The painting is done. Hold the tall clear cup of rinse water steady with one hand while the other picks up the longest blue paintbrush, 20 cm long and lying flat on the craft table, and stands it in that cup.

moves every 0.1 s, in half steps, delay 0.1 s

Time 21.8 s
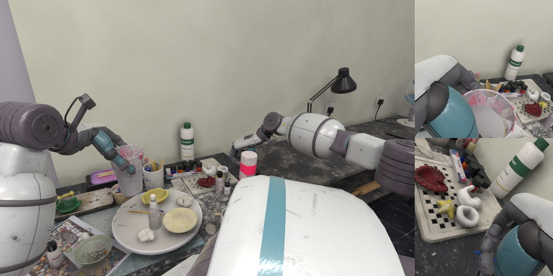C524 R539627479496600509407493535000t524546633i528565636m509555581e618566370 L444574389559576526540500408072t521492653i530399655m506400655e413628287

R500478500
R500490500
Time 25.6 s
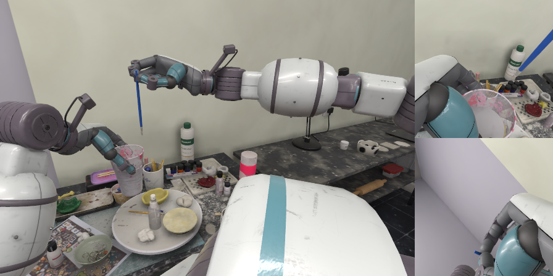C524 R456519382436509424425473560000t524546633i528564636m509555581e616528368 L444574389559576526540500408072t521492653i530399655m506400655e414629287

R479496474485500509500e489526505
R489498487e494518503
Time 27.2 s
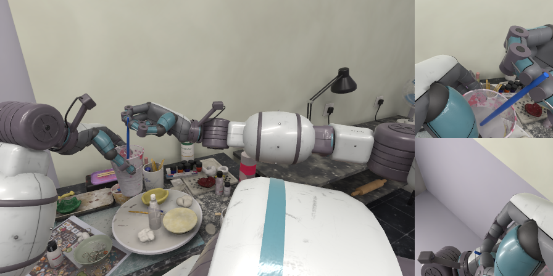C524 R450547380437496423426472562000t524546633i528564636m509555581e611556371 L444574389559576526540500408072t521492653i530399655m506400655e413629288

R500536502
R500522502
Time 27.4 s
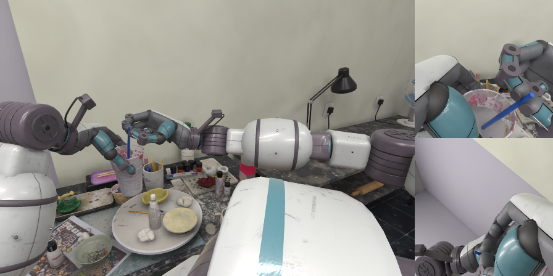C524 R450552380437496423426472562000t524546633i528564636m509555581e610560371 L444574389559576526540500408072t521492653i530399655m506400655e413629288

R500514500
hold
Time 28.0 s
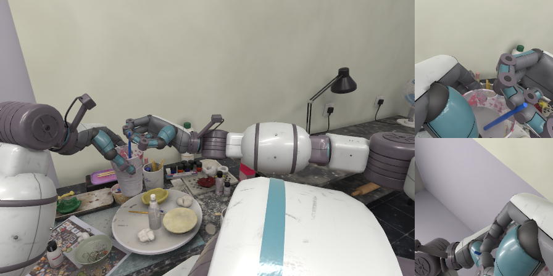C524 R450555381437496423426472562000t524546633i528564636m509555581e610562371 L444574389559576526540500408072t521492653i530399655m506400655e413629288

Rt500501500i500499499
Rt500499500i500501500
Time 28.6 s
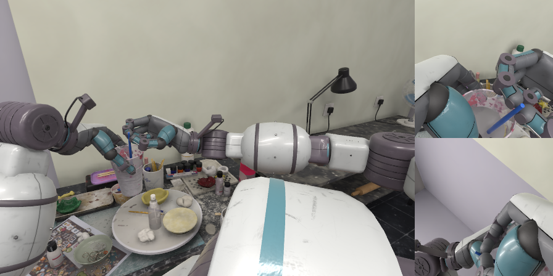C524 R450555381437496423426472562000t524545633i528565636m509555581e610562371 L444574389559576526540500408072t521492653i530399655m506400655e413629288

Rt500491500i499511500m500500507
Rt500493500i499509500m500500503
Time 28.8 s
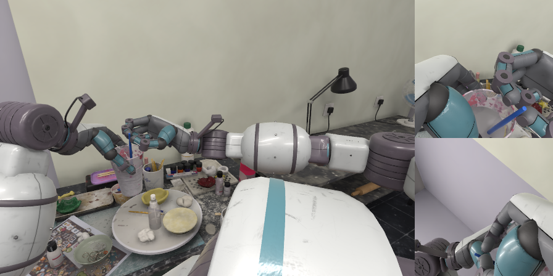C524 R450555381437496423426472562000t524542633i527571636m509554585e610562371 L444574389559576526540500408072t521492653i530399655m506400655e413629288

Rt500497500m500500506
hold
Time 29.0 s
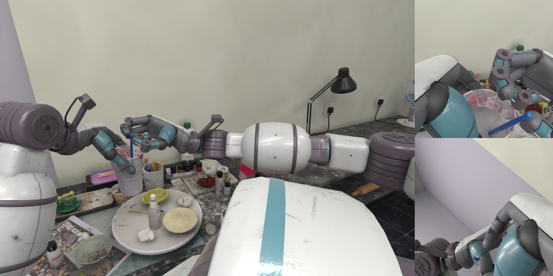C524 R450555381437496423426472562009t524537633i527577636m509555587e610562371 L444574389559576526540500408072t521492653i530399655m506400655e413629288

Rt500502500
hold
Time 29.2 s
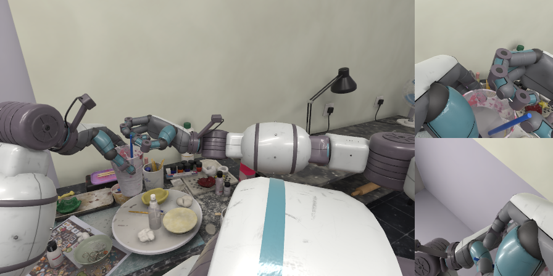C524 R450555381437496423426472562008t524537633i526578636m509554592e610562371 L444574389559576526540500408072t521492653i530399655m506400655e413629288

R504496504
R507492509m500500501
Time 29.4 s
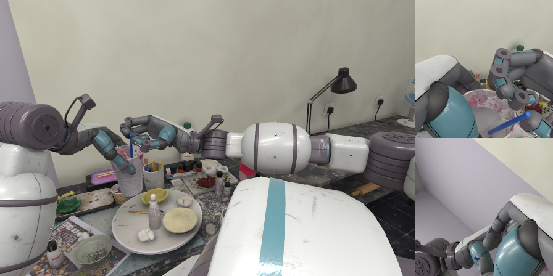C524 R450555381437496423426472562007t524538633i526578636m509554592e610562371 L444574389559576526540500408072t521492653i530399655m506400655e413629288

R514486518
R522482524
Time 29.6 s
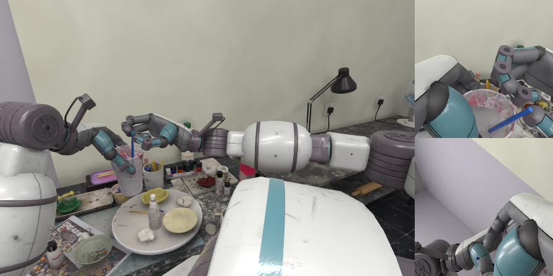C524 R451554382437496423426472562007t524538633i526578636m509554593e610561371 L444574389559576526540500408072t521492653i530399655m506400655e413629288

R529474533
R534466542
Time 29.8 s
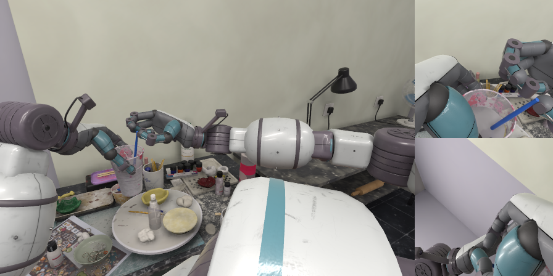C524 R454551385437496423426472562007t524538633i526578636m509554593e612559371 L444574389559576526540500408072t521492653i530399655m506400655e413629288

R539458548
R543454551
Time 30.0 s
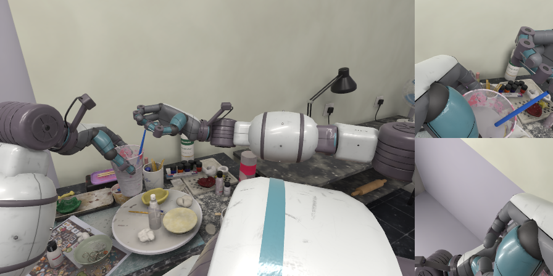C524 R458547390437496423426472562007t524538633i526578636m509554593e613556371 L444574389559576526540500408072t521492653i530399655m506400655e413629288

R543454551
R539458548
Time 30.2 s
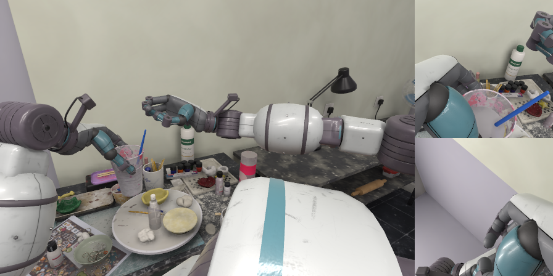C524 R463542395437496423426472562007t524538633i526578636m509554593e616551371 L444574389559576526540500408072t521492653i530399655m506400655e413629288

R530468537
R520478524
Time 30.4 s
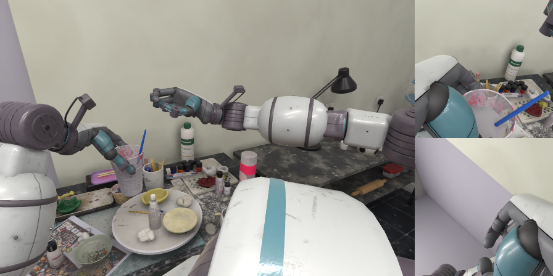C524 R467538400437496423426472562007t524538633i526578636m509554593e617548370 L444574389559576526540500408072t521492653i530399655m506400655e413629288

R509490511
hold
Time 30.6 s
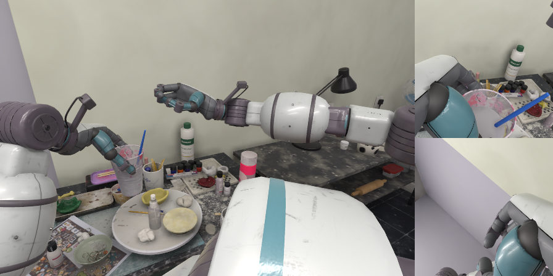C524 R469536402437496423426472562007t524538633i526578636m509554593e618546370 L444574389559576526540500408072t521492653i530399655m506400655e413629288

hold
hold
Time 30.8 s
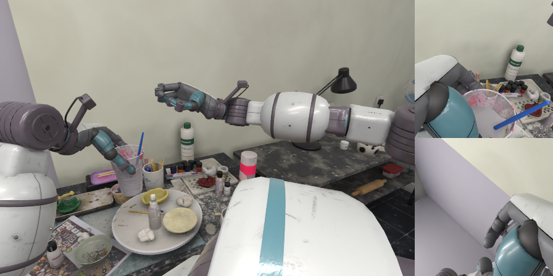C524 R469536403437496423426472562007t524538633i526578636m509554593e618546370 L444574389559576526540500408072t521492653i530399655m506400655e413629288

hold
hold
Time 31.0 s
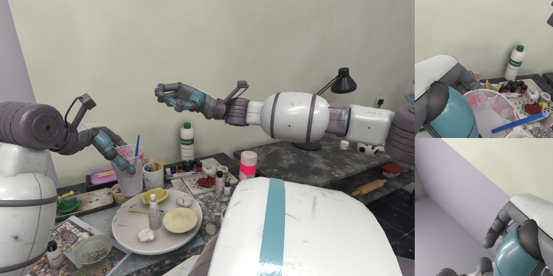C524 R469536403437496423426472562007t524538633i526578636m509554593e618546370 L444574389559576526540500408072t521492653i530399655m506400655e413629288

hold
hold
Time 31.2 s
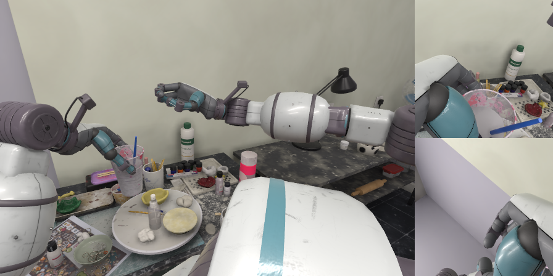C524 R469536403437496423426472562007t524538633i526578636m509554593e618546370 L444574389559576526540500408072t521492653i530399655m506400655e413629288

L494504501500498500500
L484510502500496500500
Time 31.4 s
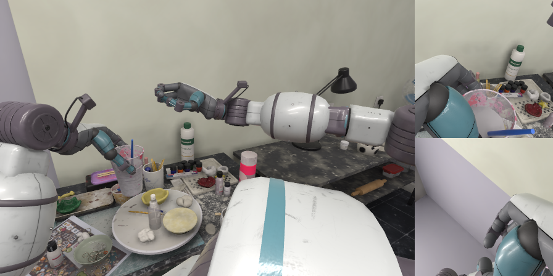C524 R469536403437496423426472562007t524538633i526578636m509554593e618546370 L444574389559576526540500408072t521492653i530399655m506400655e413629288

L471516507500492500500
L459520510500488502500
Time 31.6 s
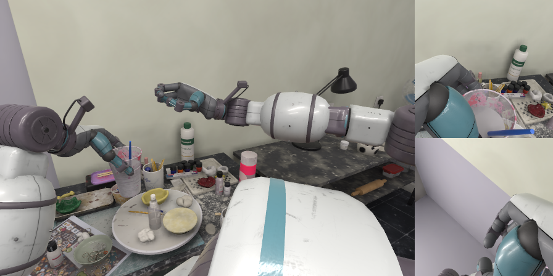C524 R469536403437496423426472562007t524538633i526578636m509554593e618546370 L442575390559576527542500409072t521492653i530399655m506400655e414630287

L446526513500484502500
L438530516500478500500
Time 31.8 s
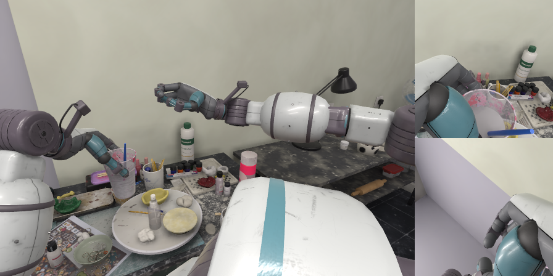C524 R469536403437496423426472562007t524538633i526578636m509554593e618546370 L437578391557577530547500412072t521492653i530399655m506400655e415631285

L434534519500476500500
L436540519500476500500
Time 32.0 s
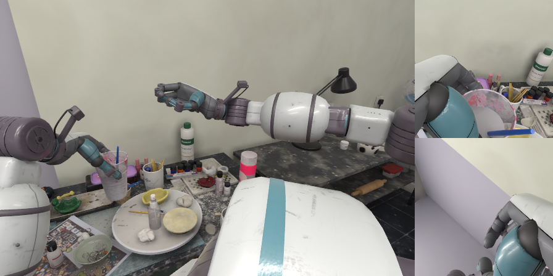C524 R469536403437496423426472562007t524538633i526578636m509554593e618546370 L430582394554577534554500416072t521492653i530399655m506400655e416632283

L442550516502476500500
L452558513502478502500
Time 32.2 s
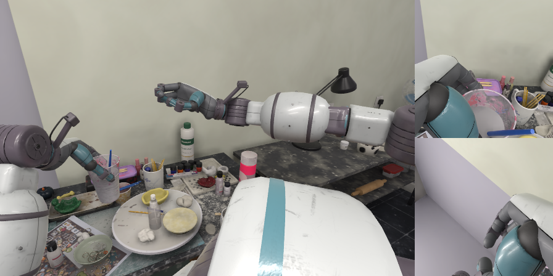C524 R469536403437496423426472562007t524538633i526578636m509554593e618546370 L422587396551576539561499421072t521492653i530399655m506400655e417634281

L465564510500480502500
L473564507500482500500
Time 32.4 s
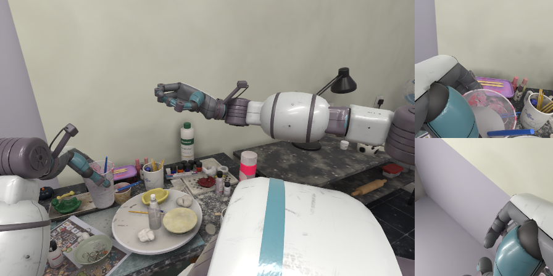C524 R469536403437496423426472562007t524538633i526578636m509554593e618546370 L417593398548576543567500426072t521492653i530399655m506400655e421637278

L483562504500486500500
L490554501500490502500
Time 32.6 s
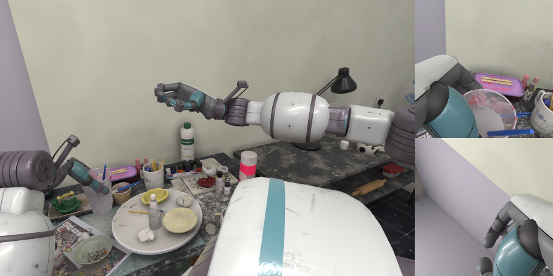C524 R469536403437496423426472562007t524538633i526578636m509554593e618546370 L415601399546576546572499430072t521492653i530399655m506400655e424640275

L496542502
L498530500
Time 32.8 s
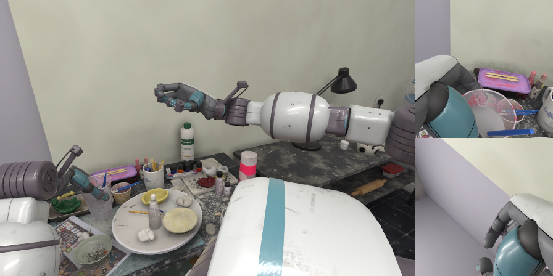C524 R469536403437496423426472562007t524538633i526578636m509554593e618546370 L414607399544577547574500432072t521492653i530399655m506400655e428643273

L500522500500498500500
L500514500
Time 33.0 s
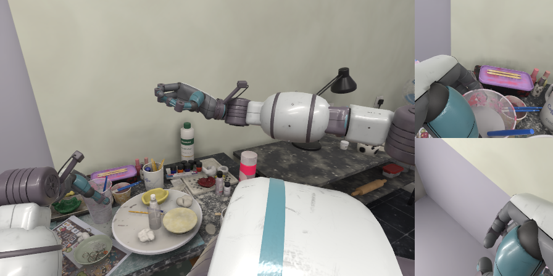C524 R469536403437496423426472562007t524538633i526578636m509554593e618546370 L413610399543577547574500432072t521492653i530399655m506400655e430645271

L500508500
L500504498
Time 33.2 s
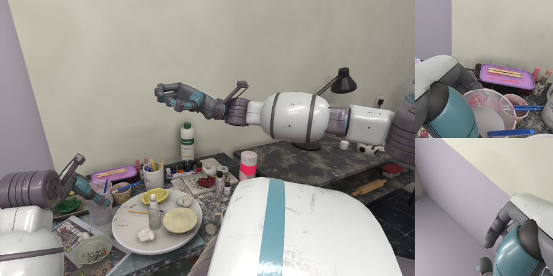C524 R469536403437496423426472562007t524538633i526578636m509554593e618546370 L413611399543577548574500433072t521492653i530399655m506400655e431646270

hold
hold
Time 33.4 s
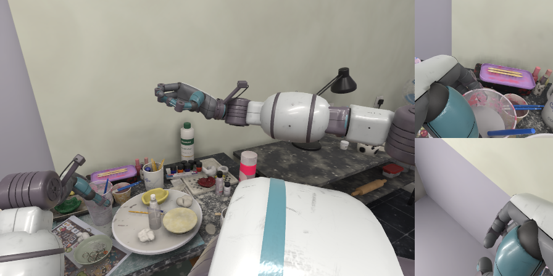C524 R469536402437496423426472562007t524538633i526578636m509554593e618546370 L413611399543577548574500433072t522492653i530399655m506400655e431646270

hold
L500502500t500492500i500504500m500502499
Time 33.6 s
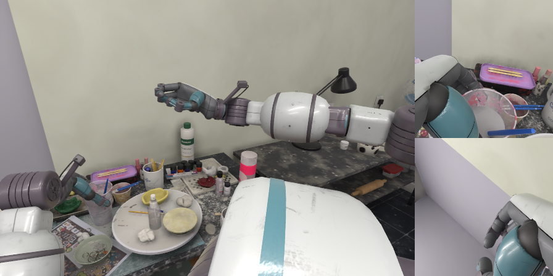C524 R469536403437496423426472562007t524538633i526578636m509554593e618546370 L413611399543577548574500433072t522492654i530399655m506400655e431646270

Lt500502501i500494501m500492500
Lt500509501i500483501m500486501
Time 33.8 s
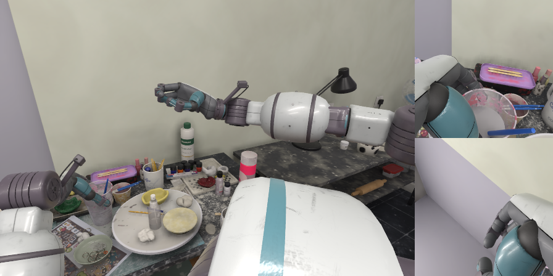C524 R469536403437496423426472562007t524538633i526578636m509554593e618546370 L413611399543577548574500433072t522492654i530399655m506399655e431646270

L500502500t499514500i500479500m500479500
Lt499514499i500483499m500483500
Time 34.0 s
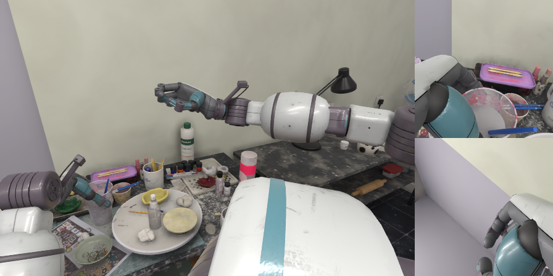C524 R469536403437496423426472562007t524538633i526578636m509554593e618546370 L413612399543577548574500433087t522497654i530388656m506390655e431646270

Li500492499m500489499
hold
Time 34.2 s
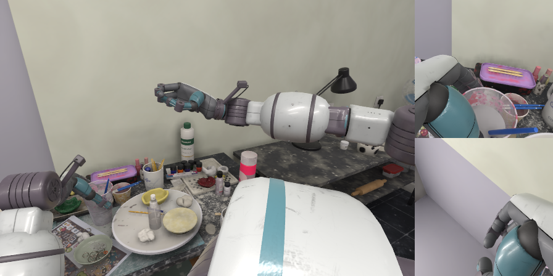C524 R469536403437496423426472562007t524538633i526578636m509554593e618546370 L413612399543577548574500433108t521506654i530377655m506378655e431646270

hold
L498496498
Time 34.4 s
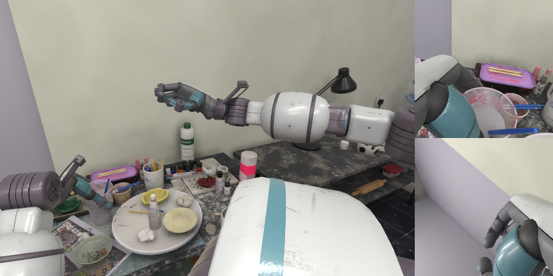C524 R469536402437496423426472562007t524538633i526578636m509554593e618546370 L414612399543577548574500433112t521508653i530376655m506376655e431646270

L496492496
L495486493
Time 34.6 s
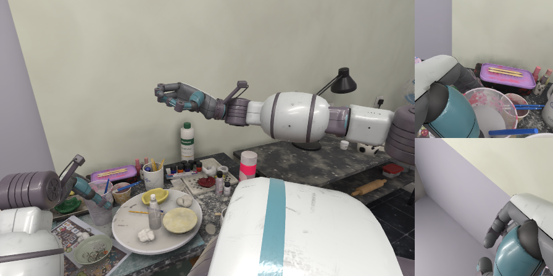C524 R469536403437496423426472562007t524538633i526578636m509554593e618546370 L413611399543577548574500433112t521508653i530376655m506376655e431646270

L489478489
L484468482
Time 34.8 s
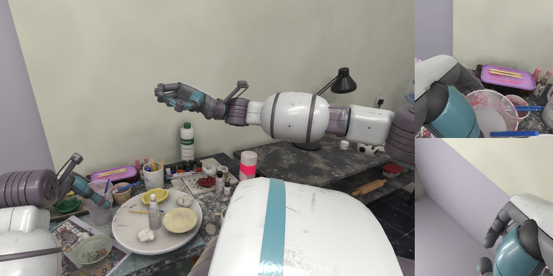C524 R469536403437496423426472562007t524538633i526578636m509554593e618546370 L413609398543577548574500433112t521508653i530376655m506376655e430645270

L480456478
L477446473
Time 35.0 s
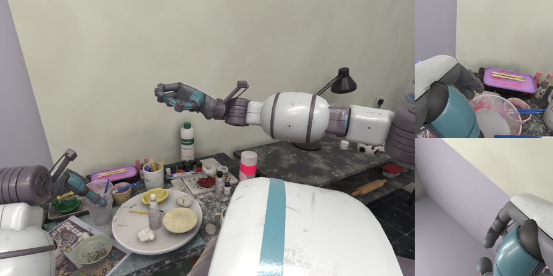C524 R469536403437496423426472562007t524538633i526578636m509554593e618546370 L411605396543577548574500433112t521508653i530376655m506376655e429644270

L473438471
L471428469
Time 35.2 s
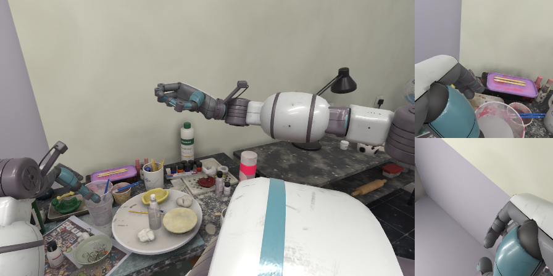C524 R469536403437496423426472562007t524538633i526578636m509554593e618546370 L408599393543577548574500433112t521508653i530376655m506376655e426642271

L471420469
L473414469
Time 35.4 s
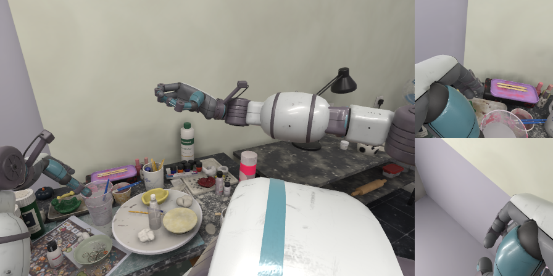C524 R469536403437496423426472562007t524538633i526578636m509554593e618546370 L405591389543577548574500433112t521508653i530376655m506376655e422638272

L473408469
L473410471
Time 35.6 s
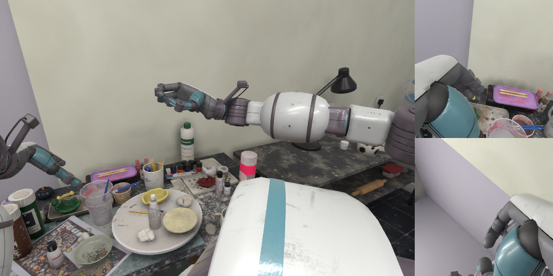C524 R469536403437496423426472562007t524538633i526578636m509554593e618546370 L402581386543576548574500433112t521508653i530376655m506376655e418633274

L476420475
L482438480
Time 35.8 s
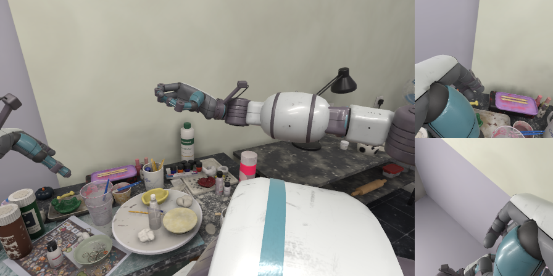C524 R469536402437496423426472562007t524538633i526578636m509554593e618546370 L399571383543576548574500433112t521508653i530376655m506376655e413628277

L487458487e475460489
L493476493e483466474
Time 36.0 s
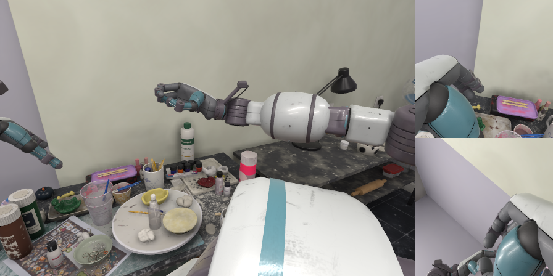C524 R469536403437496423426472562007t524538633i526578636m509554593e618546370 L397565381543577548574500433112t521508653i530376655m506376655e409623279

Le492482483
L500498500
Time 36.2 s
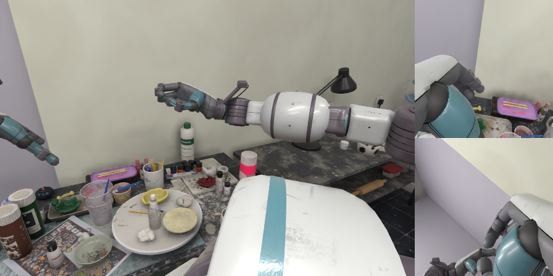C524 R469536402437496423426472562007t524538633i526578636m509554593e618545370 L396563380543577548574500433112t521508653i530376655m506376655e407619276

hold
hold
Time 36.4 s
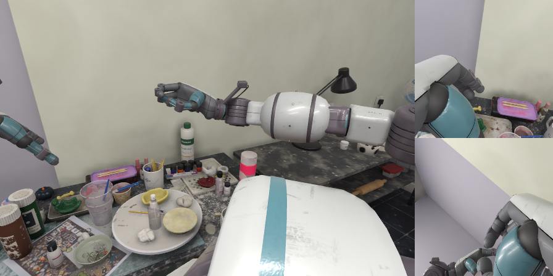C524 R469536403437496423426472562007t524538633i526578636m509554593e618545370 L396563380543577548574500433112t521508653i530376655m506376655e407619275

hold
hold
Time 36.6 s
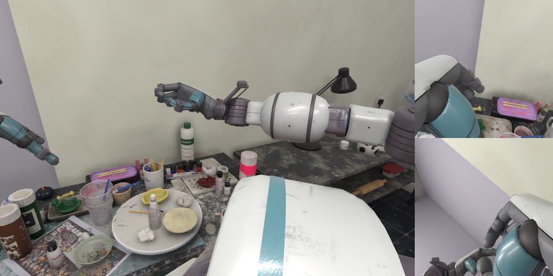C524 R469536403437496423426472562007t524538633i526578636m509554593e618545370 L396563380543577548574500433112t521508653i530376655m506376655e407619276

hold
hold
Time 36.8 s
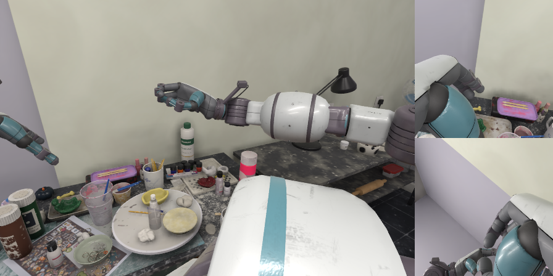C524 R469536402437496423426472562007t524538633i526578636m509554593e618545370 L396563380543577548574500433112t521508653i530376655m506376655e407619276

hold
hold
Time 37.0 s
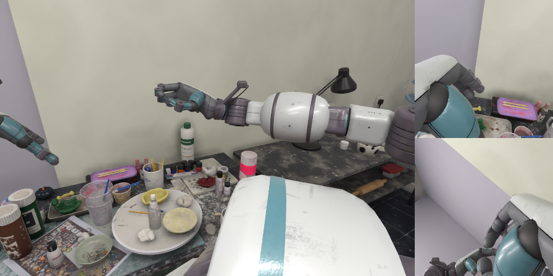C524 R469536403437496423426472562007t524538633i526578636m509554593e618545370 L396563380543577548574500433112t521508653i530376655m506376655e407619276

hold
hold
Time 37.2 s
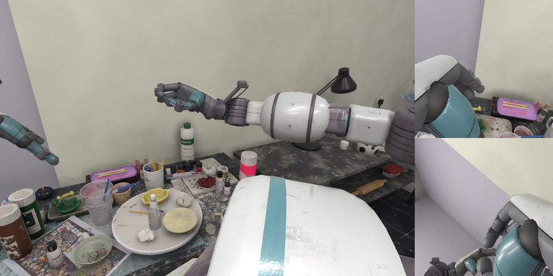C524 R469536402437496423426472562007t524538633i526578636m509554593e618545370 L396563380543577548574500433112t521508653i530376655m506376655e407619276

hold
hold
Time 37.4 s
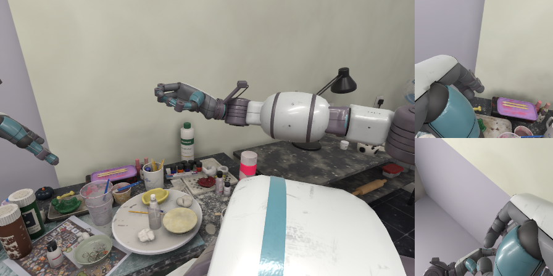C524 R469536402437496423426472562007t524538633i526578636m509554593e618545370 L396563380543577548574500433112t521508653i530376655m506376655e407619276

done
